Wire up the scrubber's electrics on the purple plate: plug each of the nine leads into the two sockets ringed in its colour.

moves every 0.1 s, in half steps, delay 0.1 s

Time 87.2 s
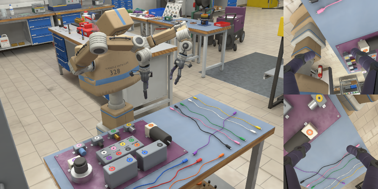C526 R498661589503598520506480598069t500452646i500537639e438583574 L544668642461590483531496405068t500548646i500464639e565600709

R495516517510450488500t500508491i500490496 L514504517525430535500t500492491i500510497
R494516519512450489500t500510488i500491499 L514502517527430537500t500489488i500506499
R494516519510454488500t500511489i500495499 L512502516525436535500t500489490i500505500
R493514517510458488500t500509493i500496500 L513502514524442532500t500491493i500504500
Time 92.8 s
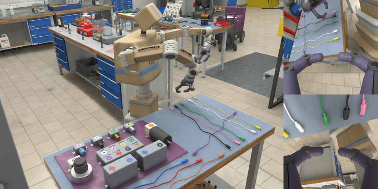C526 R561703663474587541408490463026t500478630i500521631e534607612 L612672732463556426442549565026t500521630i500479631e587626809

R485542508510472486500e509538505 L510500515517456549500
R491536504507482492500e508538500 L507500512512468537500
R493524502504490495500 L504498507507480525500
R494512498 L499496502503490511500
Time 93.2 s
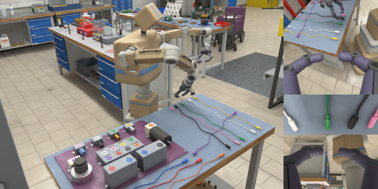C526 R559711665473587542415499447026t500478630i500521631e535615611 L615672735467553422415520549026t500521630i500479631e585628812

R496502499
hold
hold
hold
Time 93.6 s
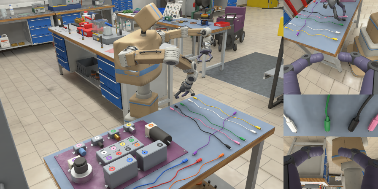C526 R559712665473587542416500446026t500478630i500521631e536617611 L615672735468553421413517547026t500521630i500479631e585628812

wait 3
R499506504
R499518510
R499532512 L496498499
R497540512
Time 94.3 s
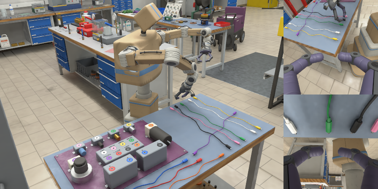C526 R559715666473587542416500446026t500478630i500521631e536618612 L615672735468553421413517547026t500521630i500479631e585628812

R497546510
R501548504500502500500e506552514
R507536490e504546507
R513522479e501532504
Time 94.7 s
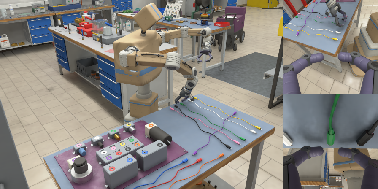C526 R560725668473586543415500447026t500478630i500521631e538626615 L615672735468553421413517547026t500521630i500479631e585628812

R511510476e501516504
R508504481e501510504
Re501510502
R499500498
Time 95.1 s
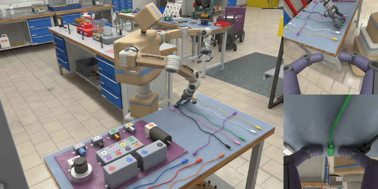C526 R563727664473586543415500447026t500478630i500521631e538630615 L615672735468553421413517547026t500521630i500479631e585628812

R498498499
hold
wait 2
Rt500503500i500495500
hold
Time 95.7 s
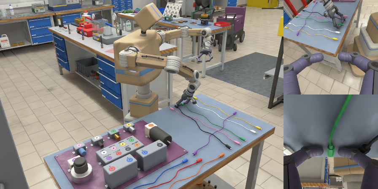C526 R563727664473587542415500447026t500479630i500521631e538631615 L615672735468553421413517547026t500521630i500479631e585628812

Rt500503500i500495500
Rt500503500i500495500
Rt500503500i500495500
Rt500503500i500495500
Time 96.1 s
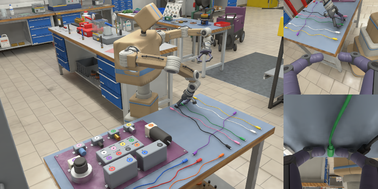C526 R563727663473587542415500447015t500483630i500515631e538631615 L615672735468553421413517547026t500521630i500479631e585628812

Rt500504500i500495500
Rt500504500i500495500
Rt500503498i500493496
Rt500512491i500479484
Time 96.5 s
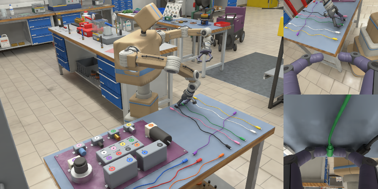C526 R563727663473587542415500447009t500485631i500511631e538631615 L615672735468553421413517547026t500521630i500479631e585628812

Rt500520483i500469471
Rt500518487i500473477
R499488496t500516490i500475482 L494500492
R505474491501496498500t500512493i500479487 L492504483502502501500
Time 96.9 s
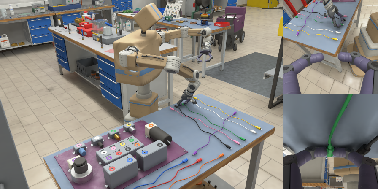C526 R563727663473587542415500447007t500487629i500510630e538631615 L615673735468553421413517547026t500521630i500479631e585628812

R511448484504488493500t500511494i500481488 L489512468504502499500
R517418478509476484500 L486522450506500500500e513508483
R520394475511466476500 L479530436507498498500
R521382477511458470500t500512492i500480486 L475532428507498498500
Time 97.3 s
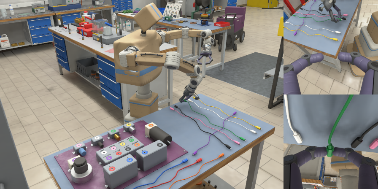C526 R566715660475587543422508438007t500486629i500510631e537624612 L614676728467555423414515548026t500521630i500479631e587630810

R520380481511454468500t500515491i500476483 L475534428504496499500
R518382482510456465500t500517489i500473479 L477532429504492499500
R518382480508458465500t500519486i500471475 L477532431502490499500
R517382476506460464500t500521484i500468471 L475530430502488501500
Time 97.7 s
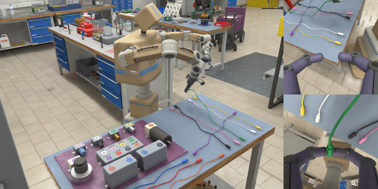C526 R571691656483589542449529419007t500486629i500510631e532605608 L609684713470558425412514546026t500521630i500479631e589634806

R519378472505462462500t500523482i500466467 L471530429499486502500
R518378468503466461500 L471530429499484502500
R516382465504468459500 L470528433498484501500
R516384461502470457500 L472526433498482501500e505530474
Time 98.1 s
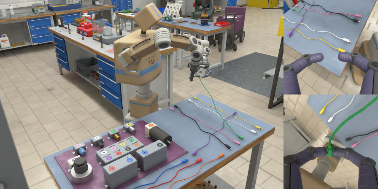C526 R576667650497591542481541411007t500487629i500510631e522589605 L604691698476558422408512538026t500521630i500479631e591641801

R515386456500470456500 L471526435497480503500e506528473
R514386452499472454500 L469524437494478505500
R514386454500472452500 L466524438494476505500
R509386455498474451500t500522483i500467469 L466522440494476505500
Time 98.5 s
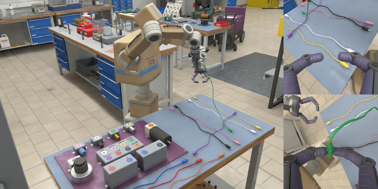C526 R580644641517588544514542410007t500487629i500510631e508577601 L599696685485555418404510524026t500521630i500479631e592647796

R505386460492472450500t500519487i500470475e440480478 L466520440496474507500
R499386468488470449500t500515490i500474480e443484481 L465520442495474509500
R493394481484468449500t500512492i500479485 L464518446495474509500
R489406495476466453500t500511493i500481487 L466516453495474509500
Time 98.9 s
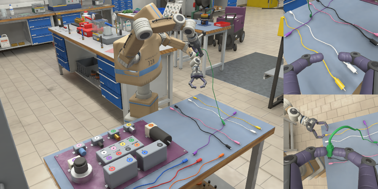C526 R581621634538581545544526414007t500486630i500510631e495572597 L593701673497552415400505507026t500521630i500479631e591656789

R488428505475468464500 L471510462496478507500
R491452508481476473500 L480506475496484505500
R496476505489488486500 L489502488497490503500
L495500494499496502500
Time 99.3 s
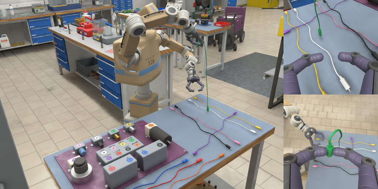C526 R580608634549577542564501423007t500486630i500510631e486568598 L588703666506550414400500493026t500521630i500479631e589664783

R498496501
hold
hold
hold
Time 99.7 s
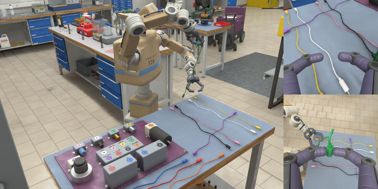C526 R580608634549577541564500423007t500486630i500510631e486567599 L588704665506550414400500492026t500521630i500479631e588665782

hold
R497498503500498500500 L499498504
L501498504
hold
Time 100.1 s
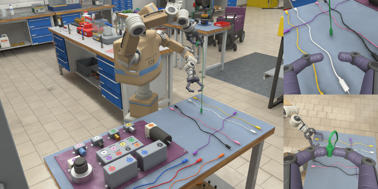C526 R580608635549577541565500424007t500486630i500510631e486567599 L588704666507550414400500492026t500521630i500479631e588665782

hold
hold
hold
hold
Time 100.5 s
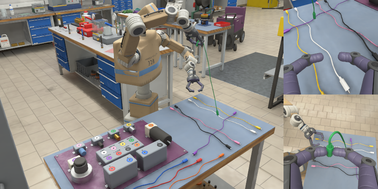C526 R580608635549577542565500424007t500486630i500510631e486567599 L589704666507550414400500492026t500521630i500479631e588665783

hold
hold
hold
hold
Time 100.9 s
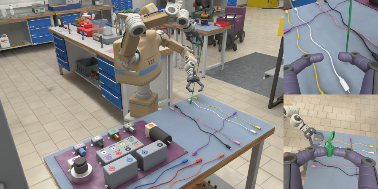C526 R580608635549577542565500424007t500486630i500510631e486567599 L589704666507550414400500492026t500521630i500479631e588665783

hold
hold
hold
hold
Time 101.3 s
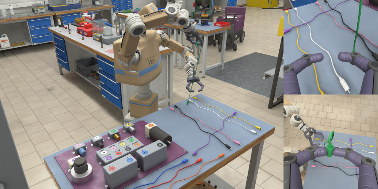C526 R580608635549577542565500424007t500486630i500510631e486567599 L589704666506550414400500492026t500521630i500479631e588665783

hold
hold
hold
hold
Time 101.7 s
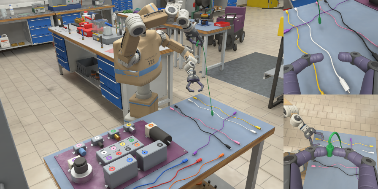C526 R580608635549577542565500424007t500486630i500510631e486567599 L589704666506550414400500492026t500521630i500479631e588665783

hold
hold
hold
hold
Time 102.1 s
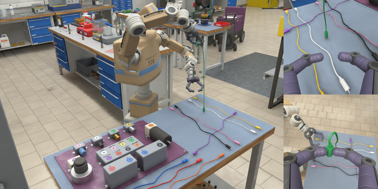C526 R580608635549577542565500424007t500486630i500510631e486567599 L589704666506550414400500492026t500521630i500479631e588665783

hold
hold
hold
hold
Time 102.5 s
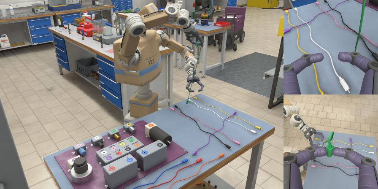C526 R580608635549577542565500424007t500486630i500510631e486567599 L589704666506550414400500492026t500521630i500479631e588665783

hold
hold
hold
hold
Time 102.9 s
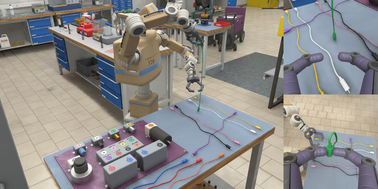C526 R580608635549577542565500424007t500486630i500510631e486567599 L589704666506550414400500492026t500521630i500479631e588665783

hold
hold
hold
hold
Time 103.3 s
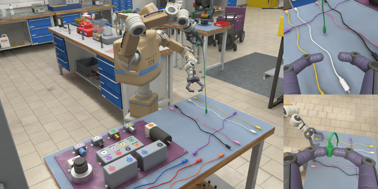C526 R580608635549577542565500424007t500486630i500510631e486567599 L589704666506550414400500492026t500521630i500479631e588665783

hold
hold
hold
hold
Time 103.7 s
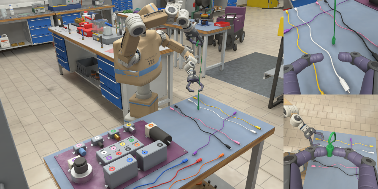C526 R580608635549577542565500424007t500486630i500510631e486567599 L589704666506550414400500492026t500521630i500479631e588665783

hold
hold
hold
hold
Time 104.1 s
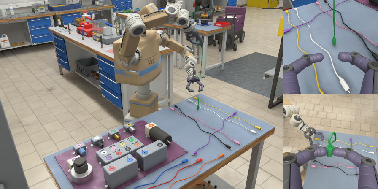C526 R580608635549577542565500424007t500486630i500510631e486567599 L589704666506550414400500492026t500521630i500479631e588665783

hold
hold
hold
hold
